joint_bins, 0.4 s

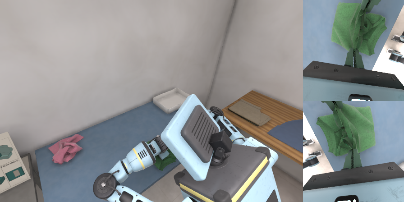R joints 126 28 -74 126 76 -95 8, 457 -47 103, 39 17 -91, 92 -7 38, 4. L joints 127 34 -73 129 79 -94 5, 452 74 108, 38 -18 -91, -92 -6 -38, 5. Torso joints 270. Base. Camera 9 478 911, 64 -51 -57, -61 -79 2

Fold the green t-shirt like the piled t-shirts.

118 128 116 147 106 129 146 0 118 130 113 149 103 132 148 0 130 128 128 128
